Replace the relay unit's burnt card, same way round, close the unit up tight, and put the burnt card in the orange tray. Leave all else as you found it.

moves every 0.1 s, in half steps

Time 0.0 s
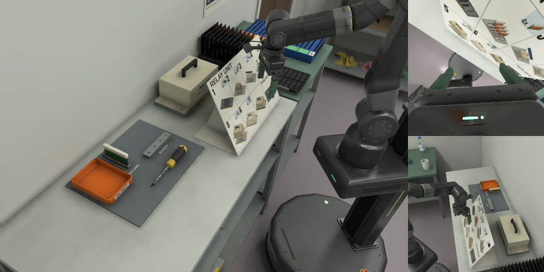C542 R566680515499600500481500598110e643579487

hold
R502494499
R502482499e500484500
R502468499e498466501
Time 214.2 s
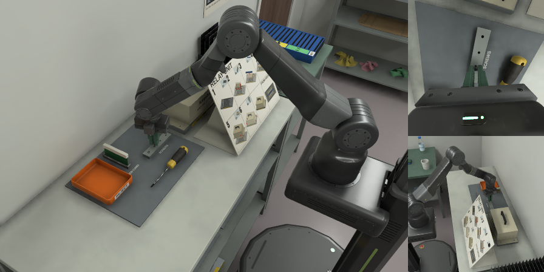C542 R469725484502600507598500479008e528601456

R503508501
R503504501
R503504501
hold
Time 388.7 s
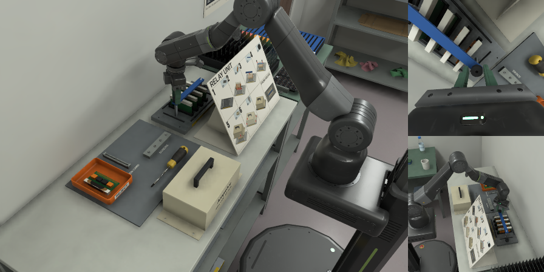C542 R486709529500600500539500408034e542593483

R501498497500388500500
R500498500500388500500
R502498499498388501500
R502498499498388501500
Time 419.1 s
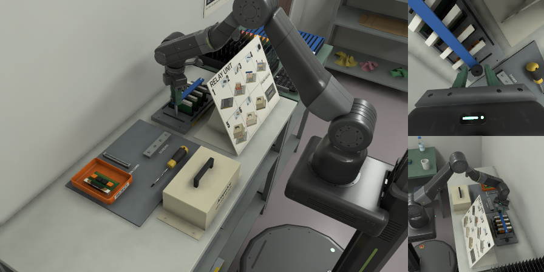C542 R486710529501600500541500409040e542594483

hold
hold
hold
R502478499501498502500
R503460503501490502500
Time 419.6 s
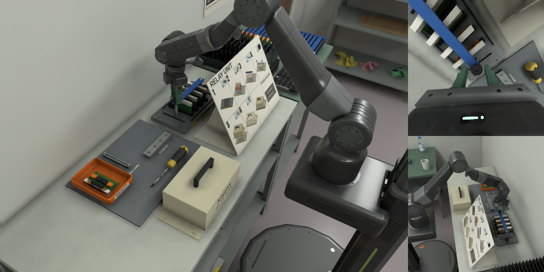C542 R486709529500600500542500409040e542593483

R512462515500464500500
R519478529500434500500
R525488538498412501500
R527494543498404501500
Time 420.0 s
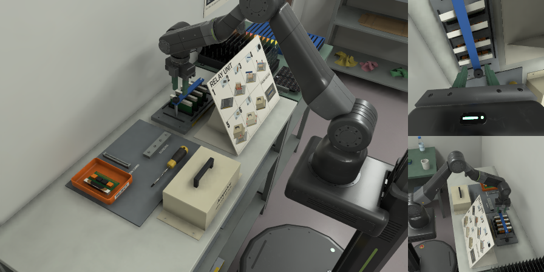C542 R489703535500600500576500435040e546590485

R527500545500400500500
R529500545500398500500
R529498543500398500500
R529498543500398500500
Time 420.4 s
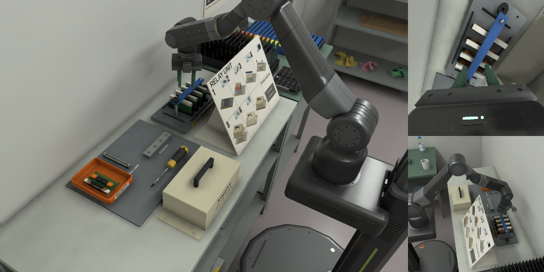C542 R496703546500600500599500514040e548591490

R529498543500398500500
R529498543500398500500
R527498543501398502500
R527500543501398502500
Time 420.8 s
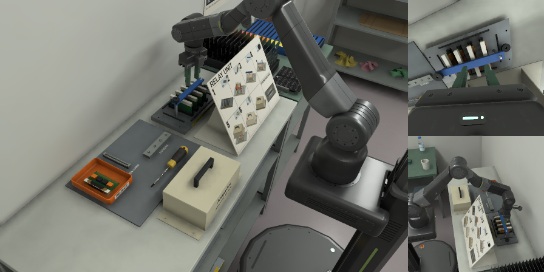C542 R501703555500600500562501578040e551593496

R529500543500400500500
R529498543500400500500
R527498543500398500500
R529498543500398500500
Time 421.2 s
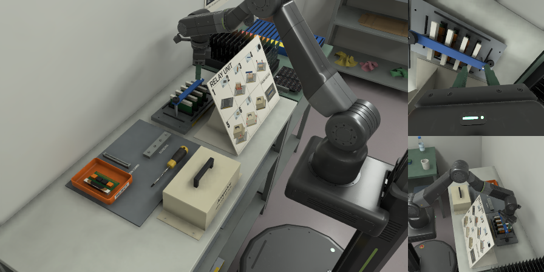C542 R507703565500600499492501600040e553595501

R527498543501398502500
R529500543501400502500
R527502539502404499500
R524510536502412499500
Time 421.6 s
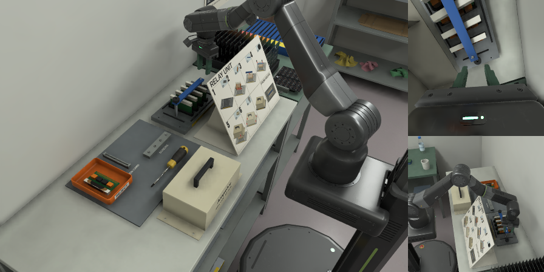C542 R512703573500600500434500575040e556597507

R515532524500440500500
R509550512500468500500
R503550503501486502500
R502536499
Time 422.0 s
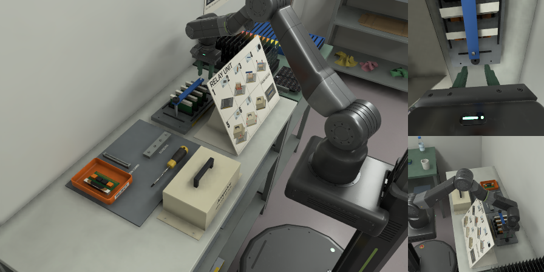C542 R514713577500600500414500551040e555603511

R503518497
hold
hold
hold
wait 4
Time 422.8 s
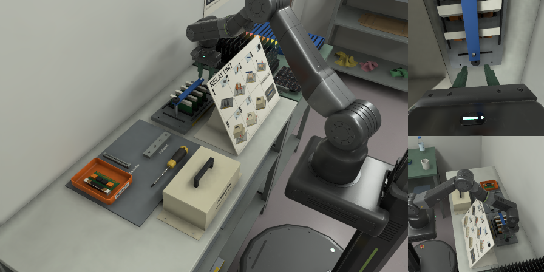C542 R515715577500600500414500551040e554604512

R500514496
R500532494
R500546494
R499546496
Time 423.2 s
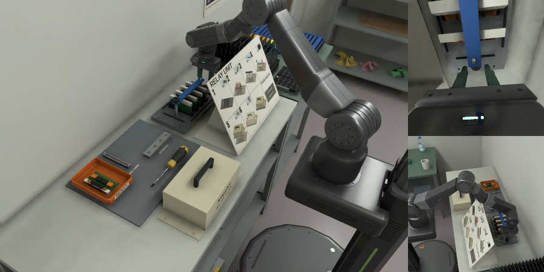C542 R514722577500600500414500551040e553607513

R500538496
R499524498502500499500
R501512497
hold
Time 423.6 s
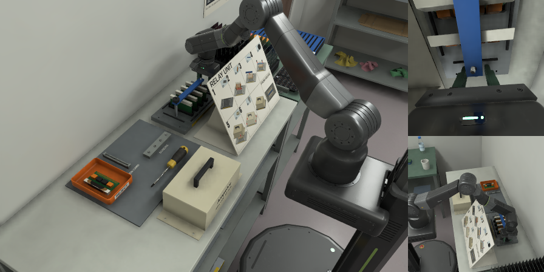C542 R514727576500600500414500551040e551611514

hold
R501498497500500500460
hold
hold
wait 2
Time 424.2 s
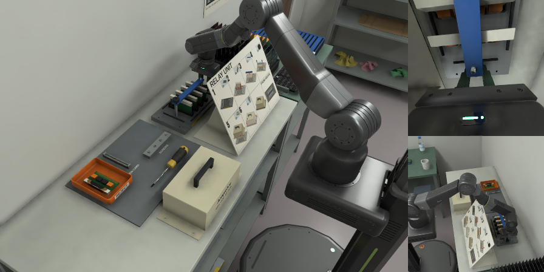C542 R514727576500600500414500551025e551611514

hold
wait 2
R500474500
R500448500
R501422497
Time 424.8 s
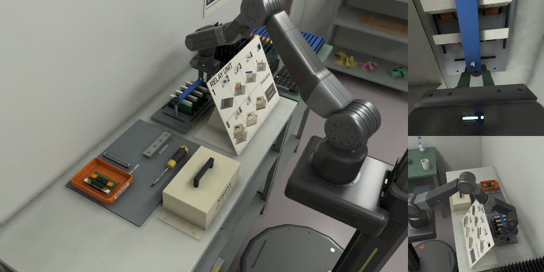C542 R514722577500600500414500551025e552608513

R500408496500498500500
R500410494500490500500
R498426490500474500500
R495460481500444500500
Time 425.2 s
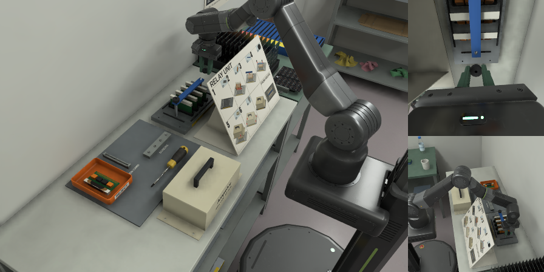C542 R514705576500600500410500543025e556598508

R492488471500418500500
R492502467499406498500
R492502467500408500500
R493500470498420501500
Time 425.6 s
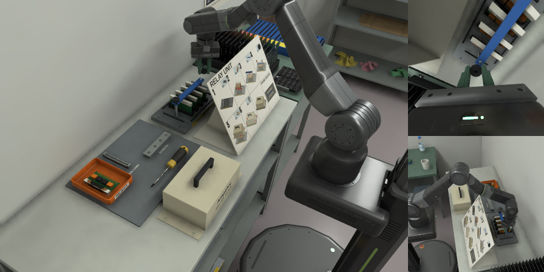C542 R512703570501600500401501488025e556595504

R495500476498436501500
R496500484500454500500
R498500490500472500500
R500500494500486500500
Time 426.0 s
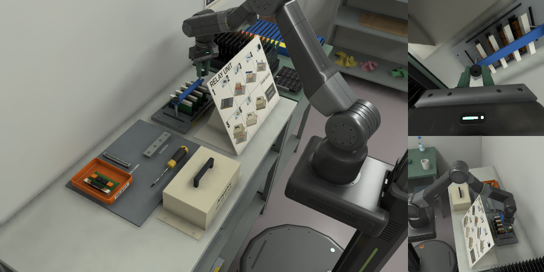C542 R511704566500600500416500446025e555594503

hold
R501498497
hold
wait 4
R496502508
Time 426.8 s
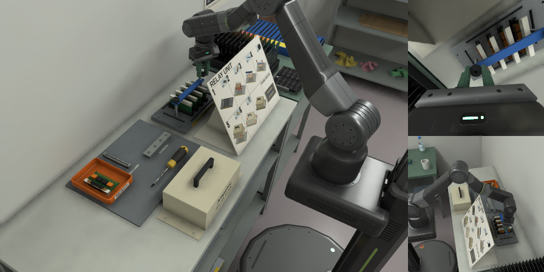C542 R511704566500600500417500444025e555594503

R490508514
R493514511
R497514503
R500512500
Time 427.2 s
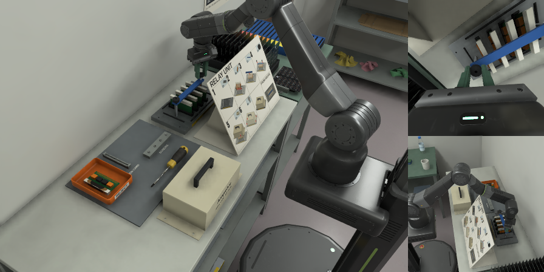C542 R509707568500600500417500445025e554597505

R501510497
R501510497
R501510497
hold
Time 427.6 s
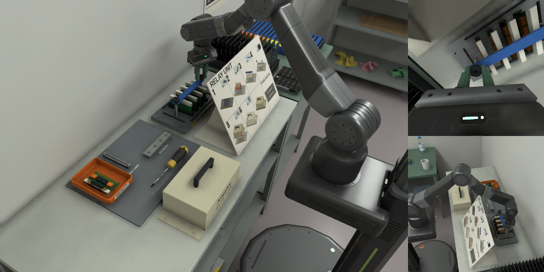C542 R510709568500600500417500445025e553599505

hold
R500500500501546502500
R500500500501592502500
R500500500500610500500
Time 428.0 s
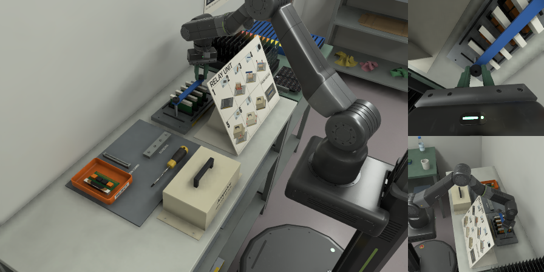C542 R510709568500600500401500484025e553599505

R500500500502612499500
R502500499502614499500
R502500499502614499500
R502500499502612499500
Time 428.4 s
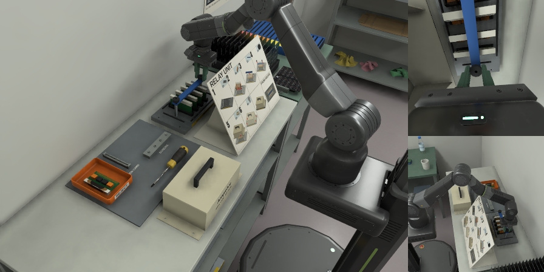C542 R509709568500600500416500554025e553599505

R502500499502612499500
R502500499500614500500
R502500499499614498500
R502500499501612497500
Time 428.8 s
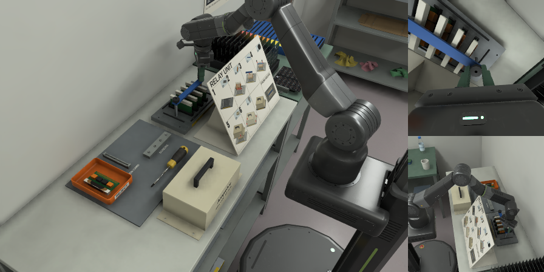C542 R509709568500600500494500600025e553599505

R502500499502612499500
R501500497500612500500
R501500497499612498500
R501500497499612498500
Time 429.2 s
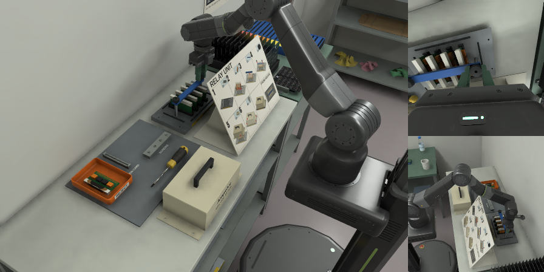C542 R509709569500600500570500572025e553599505

R501500497500612500500
R501500497500612500500
R501500497499612498500
R501500497499612498500
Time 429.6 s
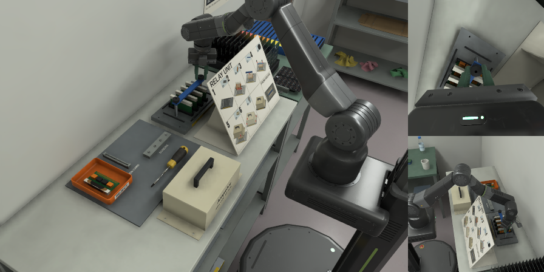C542 R509709569500600500600500497025e553599505

R501500497499612498500
R501500497499612498500
R501500497499612498500
R501500497499612498500
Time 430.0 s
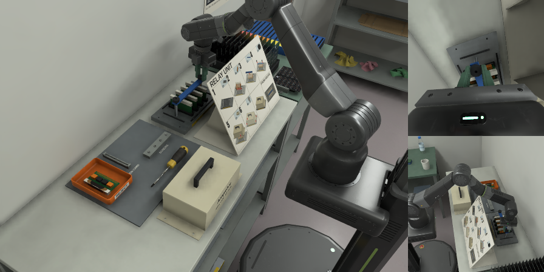C542 R510709569500600500572500431025e553599505

R501500497499612498500
R501500497500612500500
R499500498500612500500
R499500498499612498500
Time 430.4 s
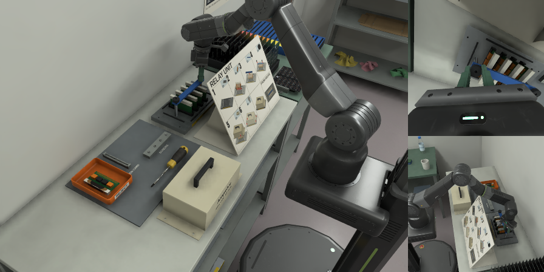C542 R510709568500600500487500401025e553598505

R499500498500604500500
R499500498500566500500
R499500498500524500500
hold
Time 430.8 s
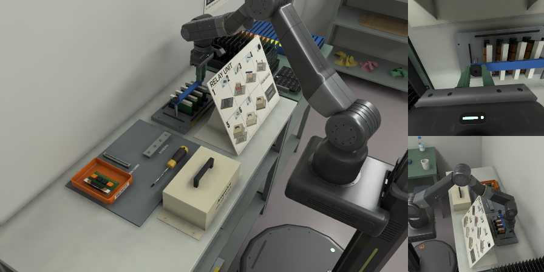C542 R510709568500600500449500414025e553599505

hold
R499500498500500500510
R500498500500492500509
R500498500500452500500
R500498500500410500500
R501498497500392500500
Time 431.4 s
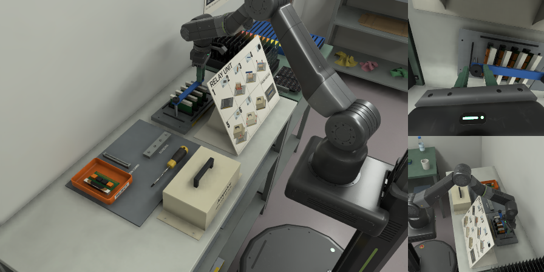C542 R509710569500600500481500402034e553599506

R501498497501388502500
R501498497501388502500
R501498497500388500500
R501498497500388500500
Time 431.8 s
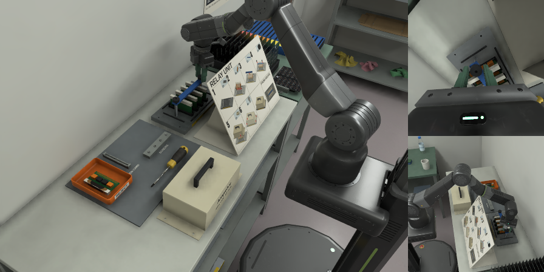C542 R509709568500600500560500420034e553599505

R501498497500388500500
R502498499500388500500
R501498497500388500500
R501498497500390500500
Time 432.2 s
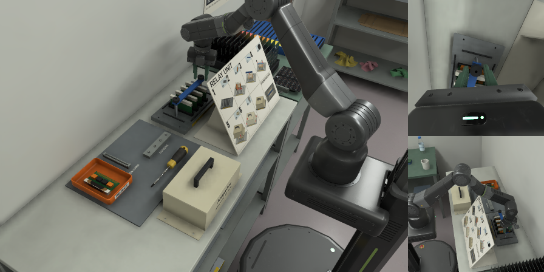C542 R509709568500600500600500490034e553599505

R501498497500390500500
R501498497500388500500
R501498497498388501500
R502498499500388500500
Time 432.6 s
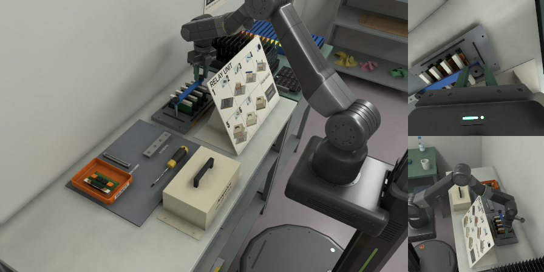C542 R509709568500600500574500567034e553599505

R502498499500388500500
R501498497500388500500
R501498497500388500500
R501498497500388500500
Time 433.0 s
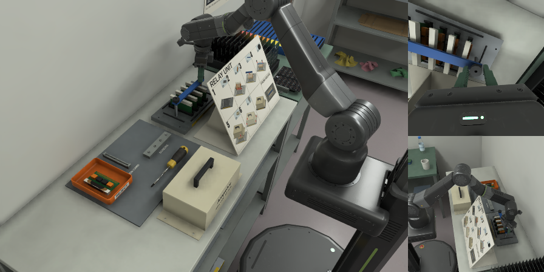C542 R510709568500600500501500600034e553599505

R499498498500388500500
R499498498500388500500
R501498497500388500500
R502498499501388502500
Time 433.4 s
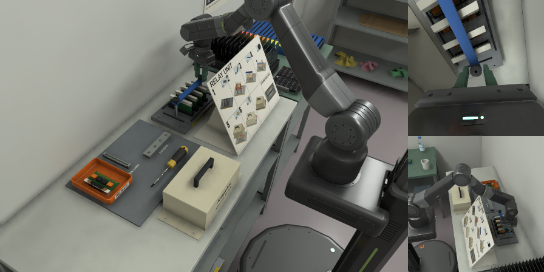C542 R509709568501600500426500568034e553599505

R502498499501388502500
R501498497500390500500
R501498497500390500500
R501500497500388500500
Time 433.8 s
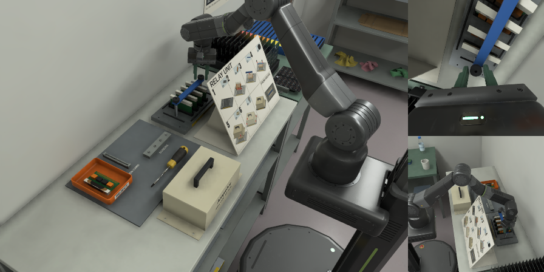C542 R509709568500600500400500491034e553599505

R501498497500396500500
R501498497500434500500
R502498499500476500500
hold
